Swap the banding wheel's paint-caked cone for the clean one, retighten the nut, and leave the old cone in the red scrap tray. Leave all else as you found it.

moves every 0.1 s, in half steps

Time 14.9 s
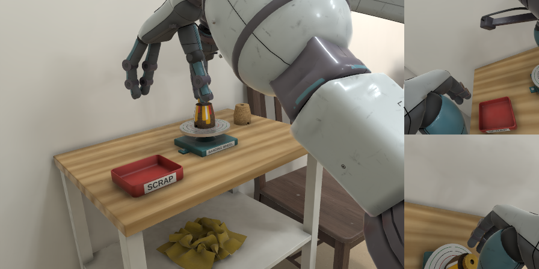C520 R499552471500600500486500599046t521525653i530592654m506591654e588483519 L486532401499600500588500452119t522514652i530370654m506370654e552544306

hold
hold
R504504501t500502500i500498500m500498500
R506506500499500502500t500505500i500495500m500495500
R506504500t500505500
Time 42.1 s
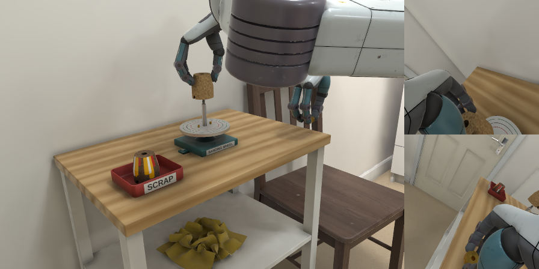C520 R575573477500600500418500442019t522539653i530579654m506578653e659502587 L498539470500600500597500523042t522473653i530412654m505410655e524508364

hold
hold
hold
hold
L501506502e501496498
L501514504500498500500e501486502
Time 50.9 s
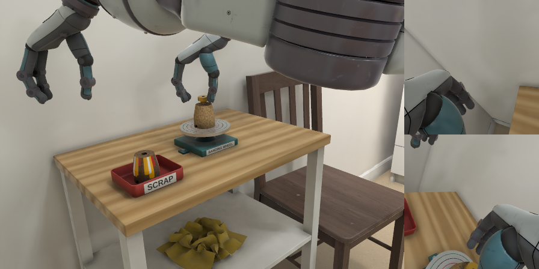C520 R495552468500600500404500528049t520519654i530588654m506588655e602480542 L429534417500600500600500493066t522485653i530399654m506399655e533503334

R467502493500482500500t502506500
R469502508500482500500t501508499
R472500520499482502500t499509499
R484500531499482502500t497510499e511508520
R499500537500482500500t493508499e520506528
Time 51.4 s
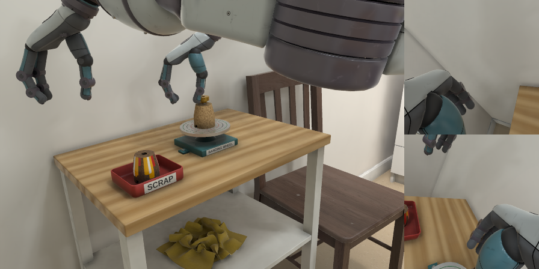C520 R488552469500600500401500512039t528529653i530588654m506588655e601484542 L429535417500600500600500493066t522485653i530399654m506399655e533503334

R514502535500482500500t491503499
R526504526500482500500t491497500
R535504509499480502500t493493501
R537502493499480502500t497490501
R533502478500482500500t500489501
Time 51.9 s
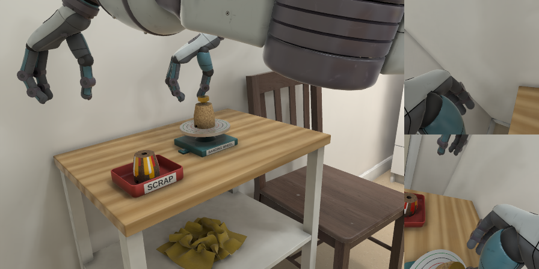C520 R493552474499600500400499496034t516534652i530588654m506588655e607486551 L429534418500600500600500493066t522485653i530399654m506399655e532504335

R524502465501482498500t503490501
R509502457501482498500t506493502e492502492
R495502457498482499500t509498502e486500484
R481502464498482499500t509503501e478510480
R472502474500484500500t507508500
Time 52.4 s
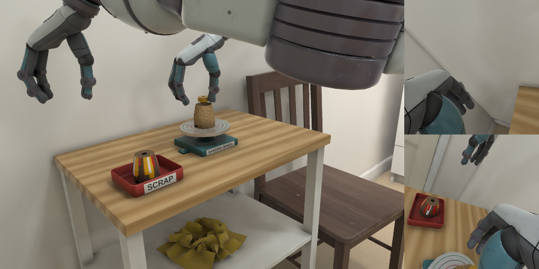C520 R495552465500600500402500480051t521517654i530588654m506588655e605487549 L429534418500600500600500493066t522485653i530399654m506399655e533503334

R467500491500484500500t504511499
R467502506499482502500t501511499
R474502520499482502500t498510499
R486502531500482500500t495506499
R501502535500482500500t494502499
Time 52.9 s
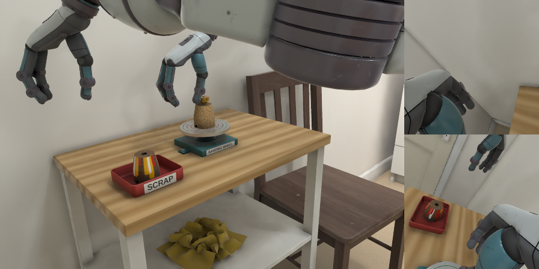C520 R488552465500600500406500465034t527533653i530588654m506588655e602493547 L429534417500600500600500493066t522485653i530399654m506399655e533503334

R514502533500482500500t493498500
R527504524500482500500t493493501e525512531
R536504512500482500500t495489502e525506529
R540504496500482500500t499486502
R537502479500482500500t503486502
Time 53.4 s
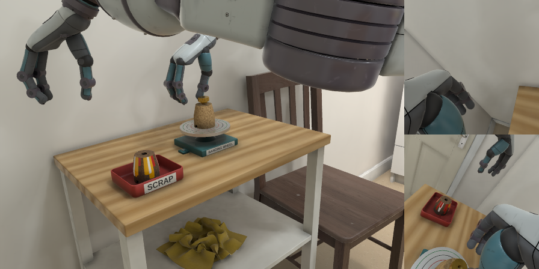C520 R494552470500600500413500451036t514532652i530588654m506588655e607496554 L429535418500600500600500493066t522485653i530399654m506399655e532504335

R528502466500482500500t507490502
R515500458498482499500t508496501
R499502458499482498500t508502501
R484502465501482498500t507507500
R475502477500482500500t504510500
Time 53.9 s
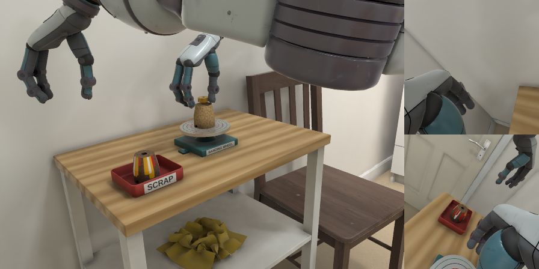C520 R497553462500600500422500437051t525517654i530588654m506588655e604500551 L429534418500600500600500493066t522485653i530399654m506399655e532504334

R470502490500482500500t500512499e477514475
R469502506500482500500t496511499
R474502520500482500500t492508498
R486504531500482500500t491503499
R499504537500482500500t492499500
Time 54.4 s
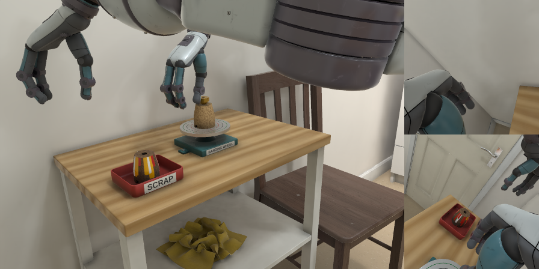C520 R490552462500600500433500426032t524535652i530588654m506588655e599504547 L429535417500600500600500493066t522485653i530399654m506399655e533503334

R516504533500482500500t494495501
R528502526500482500500t496492501
R538502512500482500500t500489502
R539502500500482500500t503489502
R528502495t507491502
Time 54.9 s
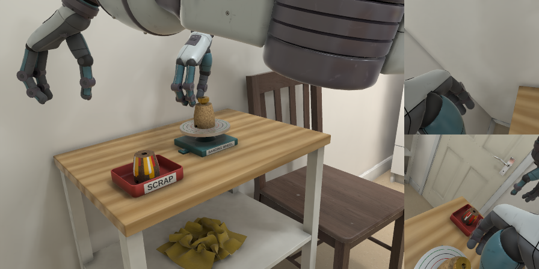C520 R495553468499600500445499417039t513529652i530588654m506588655e602509551 L429535418500600500600500493066t522485653i530399654m506399655e532503335

R514500495t509497501e505496505
Rt508500500e500492500
Rt507503500
Rt506505500
Rt504506499
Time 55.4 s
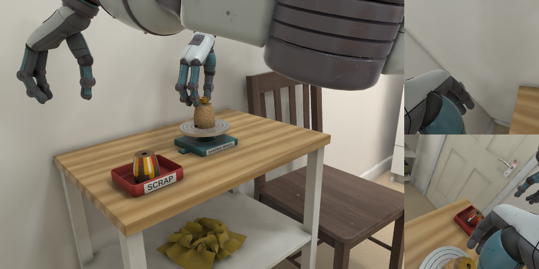C520 R498553467500600500447500415046t522521654i530588654m506588655e603508552 L429534418500600500600500493066t522485653i530399654m506399655e532503334

Rt503507499
Rt503508499
Rt502509499
R504498491t502509499
R514498479t502510499
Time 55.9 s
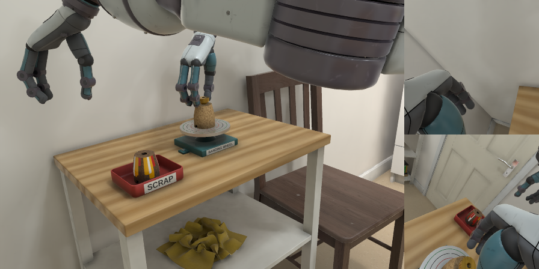C520 R498553467500600500447500415045t522523653i530588654m506588655e603508552 L429534418500600500600500493066t522485653i530399654m506399655e532503334

R515498467t502511499
R507500458t502512499
R490500460t500513499
R475502471t498512498
R466502487t496507499e477494471
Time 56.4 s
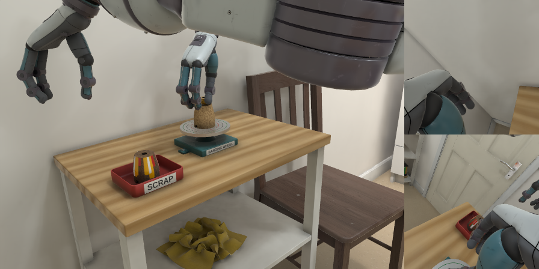C520 R498553459500600500447500415034t524534653i530588654m506588655e600508548 L429534417500600500600500493066t522485653i530399654m506399655e533503334

R467502502t497497500
R471498515t498493501
R481500524t499492501
R491502533t498492501
R504502538t498491501
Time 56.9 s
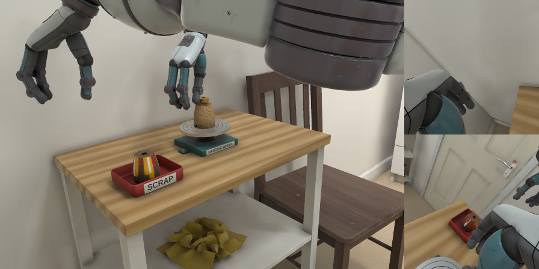C520 R492553462500600500447500415032t522536652i530588654m506588655e597509545 L429534417500600500600500493066t522485653i530399654m506399655e533503334

R510502540t498488501
R508502539t501485502
R519502530t503486502
R544500512t503492501e534492538
R554500500t501502500e535486538
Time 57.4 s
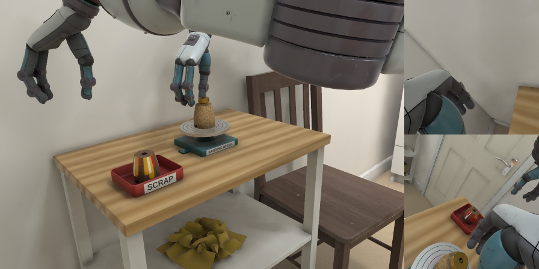C520 R496553470500600500447500415046t521522654i530588654m506588655e603509552 L429535418500600500600500493066t522485653i530399654m506399655e532503335

R536498497t500505500e519494522
Rt500506500e505500505
hold
hold
hold
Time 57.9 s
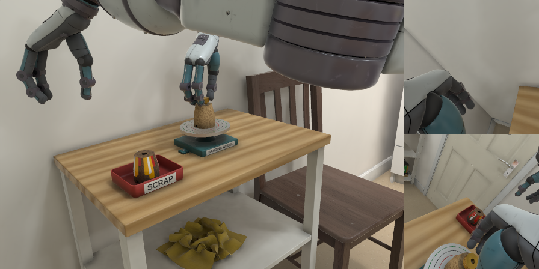C520 R500553469500600500447500415040t522528654i530588654m506588655e605508554 L429535418500600500600500493066t522485653i530399654m506399655e532503334

R499500502t500502500i500499500m500498500
R497500503t500506500i500496500m500494500
R495500503i500495500
Rt500506499i500495500m500494499
Rt500505500i500495500m500494500
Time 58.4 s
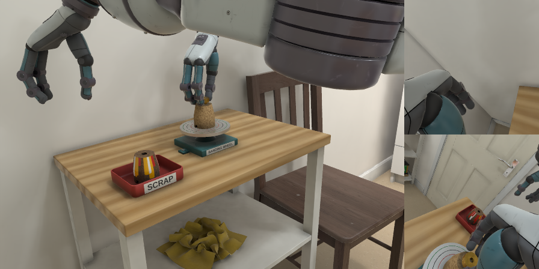C520 R500553470500600500447500415029t522533654i530583654m506582655e605509554 L429534418500600500600500493066t522485653i530399654m506399655e532503334

Rt499500500i500495500m500495500
Ri500495500m500495500
Ri500495500m500495500
Ri500501500m500495500
R500500500501504498500i500501500m500495500
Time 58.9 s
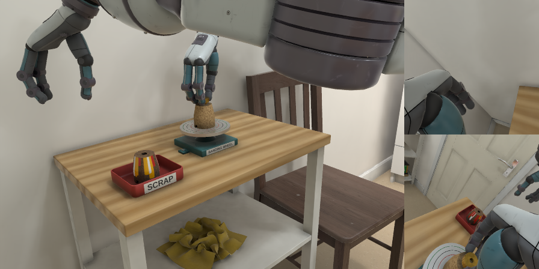C520 R500553469500600500447500415023t521532654i530578655m506574655e605509554 L429534418500600500600500493066t522485653i530399654m506399655e532503334

R499500502501524498500t500503500i500499500m500499500
R500500500500546500500t501514497i500491498m500497498
R502500501499562502500t502523494i500486496m500494497e526440517
R502498499499568502500t503529490i499482493m500491495
R502498499500572500500t505532489i499480493m500489495
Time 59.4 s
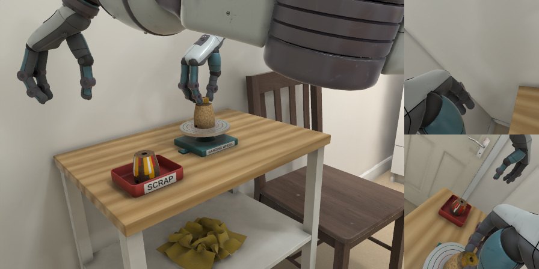C520 R500553470501600500418500443019t520536653i530577655m506573655e609498557 L429534418500600500600500493066t522485653i530399654m506399655e532504334

R501498498500574500500t506534487i499477491m501488494e503454490
R501498498500574500500t506538485i500475490m501487494e490500489 Le500494500
R502498499500580500500e478512482 Le498496499
R500498500500586500500t508537485
R499496498502590501500
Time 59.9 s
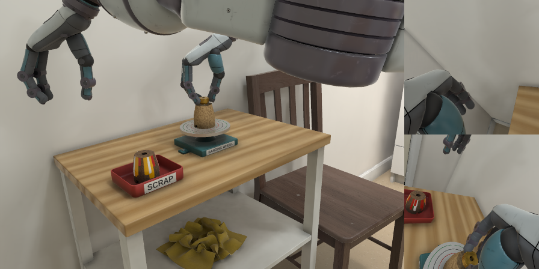C520 R500553470501600499400501509015t516538652i534575654m505571654e606494553 L429535418500600500600500493066t522485653i530399654m506399655e533503334

R498496499502590501500e455464434
R500496500502590499500t514536486
R499494502502588499500e452472423
R500494500502576499500t518536486i495477490e458470425
R500494500502560499500e467472436
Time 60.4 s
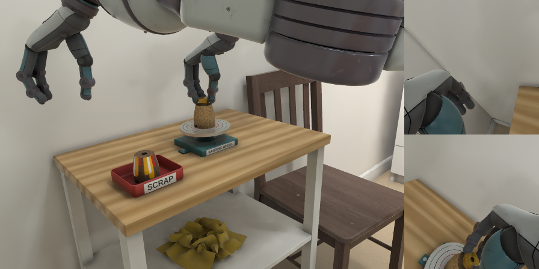C520 R499553470499600499433501575015t511538652i533573654m505574655e596487536 L428535418500600500600500493066t522485653i530399654m506399655e533502334

R503494503502534499500t521536485m502484492
hold
Rt520537485i498479491m502481491
hold
Rt515526492i498485494m501486494
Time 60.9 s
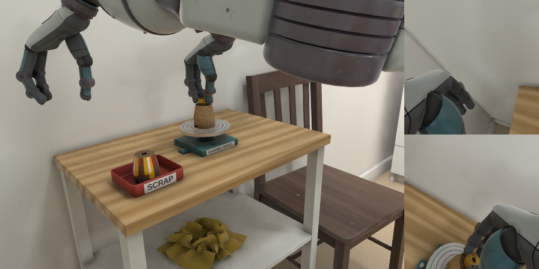C520 R499553470500600500444500583016t514538652i532573654m506576655e593486532 L428535418500600500600500493066t522485653i530399654m506399655e533502334

Rt504508499i498496499m500496499
Rt499500500i499500500m500501500
R506494508t499500500i499501500
R506486508t500500499m500501500
R505462503t501500499i499499499
R506436500500498500500t501498499i500501499m500504500
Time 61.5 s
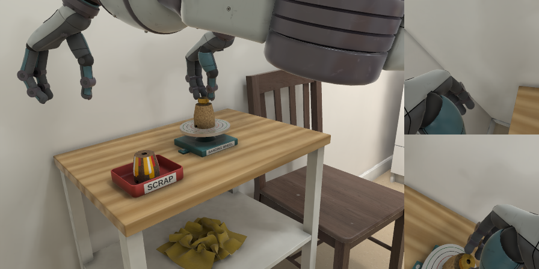C520 R500549471500600500445500584020t513536652i531575654m505578656e594484532 L429534418500600500600500493066t522485653i530399654m506399655e533503335

R519424497500486500500t503494501i500507500m500507500e525458515
R535428499501474498500t505492501i499511500m500509499e539456533
R545442502500466500500t505491501i499513501m500510499e547468550
R549460501500462500500t504490501i499512501m500510500e546482553
R551470501500462500500t503490501i499512501m500510500e547490556
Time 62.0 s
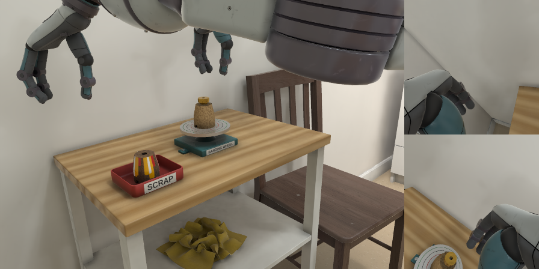C520 R509533471499600500428499569046t519525653i531590655m505591655e603476540 L429534418500600500600500493066t522485653i530399654m506399655e533502334

R549472501499462498500t502492500i499509500m500508500e546496553
R543474501499466498500e542496546
R535480501498472499500
R520488501500484500500
hold
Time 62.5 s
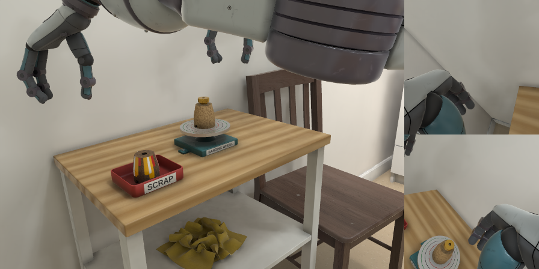C520 R519527471499600500412499548062t521517653i530599655m505599655e613475551 L429534418500600500600500493066t522485653i530399654m506399655e533502334

R499500498
hold
hold
hold
hold
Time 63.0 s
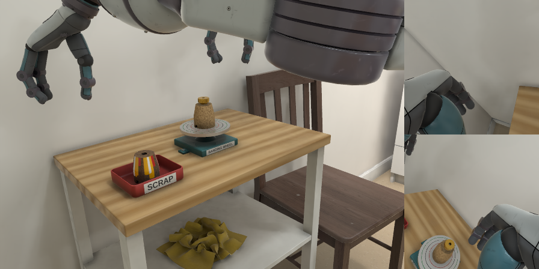C520 R519527471500600500412500547062t521517653i530599655m505599655e613474551 L429535418500600500600500493066t522485653i530399654m506399655e533502334

hold
hold
hold
hold
hold
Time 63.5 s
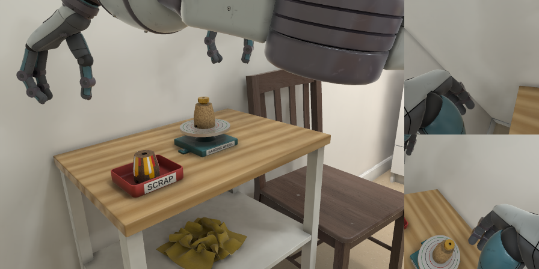C520 R519527471500600500412500548062t521517653i530599655m505599655e613474551 L429534418500600500600500493066t522485653i530399654m506399655e533502334

hold
hold
hold
hold
hold
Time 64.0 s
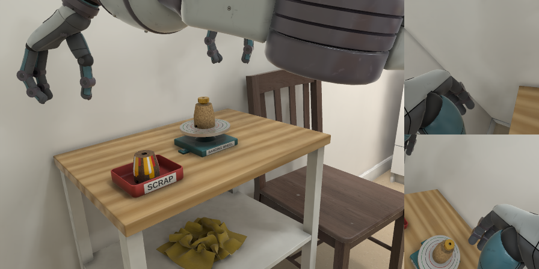C520 R519527471500600500412500548062t521517653i530599655m505599655e613474551 L429534418500600500600500493066t522485653i530399654m506399655e533502334

done
